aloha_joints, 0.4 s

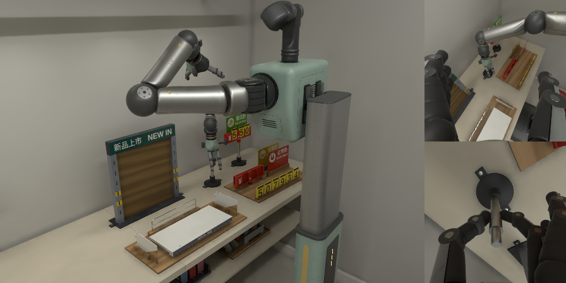R joints 69 19 -91 48 -72 -9 -28, 618 -195 129, -2 -1 -100, -83 55 2, 10, tips 0 -14 144, 23 78 145, 0 13 146, -23 79 145. L joints 89 64 -40 140 -63 18 -153, 415 73 682, 37 -77 -52, -92 -40 -6, 126, tips 0 76 145, 23 -74 147, 0 -74 147, -23 -74 147. Torso joints 941. Base. Camera -582 1177 898, 62 -71 -33, -76 -65 -2
[1.547, 1.111, -0.690, 2.447, -1.108, 0.306, -2.673, 1.00, 0.000, 0.076, 0.145, 0.023, -0.074, 0.147, 0.000, -0.074, 0.147, -0.023, -0.074, 0.147, 1.209, 0.323, -1.588, 0.843, -1.264, -0.164, -0.487, 0.08, 0.000, -0.014, 0.144, 0.023, 0.078, 0.145, 0.000, 0.013, 0.146, -0.023, 0.079, 0.145, 0.941, 0.000, 0.000, 0.000]

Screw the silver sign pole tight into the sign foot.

[1.547, 1.109, -0.692, 2.444, -1.110, 0.305, -2.675, 1.00, 0.000, 0.076, 0.145, 0.023, -0.074, 0.147, 0.000, -0.074, 0.147, -0.023, -0.074, 0.147, 1.137, 0.305, -1.393, 0.779, -1.324, -0.315, 0.274, 0.00, 0.000, 0.010, 0.131, 0.023, 0.078, 0.145, 0.000, -0.024, 0.122, -0.023, 0.079, 0.145, 0.941, 0.000, 0.000, 0.000]
